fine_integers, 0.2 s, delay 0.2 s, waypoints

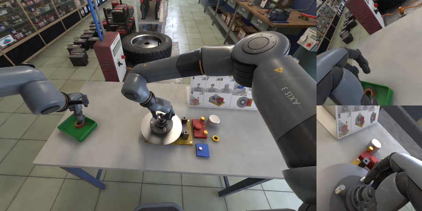R 494 -31 985, -1 2 -100, 7 -100 -2, 33, tips 17 22 123, 26 72 125, 6 72 124, -13 40 67. L 490 304 1037, 1 0 -100, -97 -26 -1, 29, tips 18 -16 108, 27 -78 109, 6 -44 75, -13 -40 66. Head -2 49. Camera 129 -2 1481, 66 -3 -75, -4 -100 0
49440,-3142,98531,-31239,-1040,197,3308,1691,2218,12303,2579,7179,12457,560,7173,12430,-1312,4039,6661,49027,30383,103691,-24829,19107,-93,2883,1767,-1551,10761,2682,-7789,10918,560,-4379,7504,-1310,-4008,6619,-375,8508

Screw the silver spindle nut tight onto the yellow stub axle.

49268,-3205,98571,-27923,-14003,152,3346,1626,2232,12300,2579,7183,12459,560,7234,12432,-1315,4038,6683,48966,30410,103726,-24835,19086,-50,2897,1799,-1482,10845,2698,-7822,10922,560,-4402,7420,-1327,-4006,6630,-365,8504
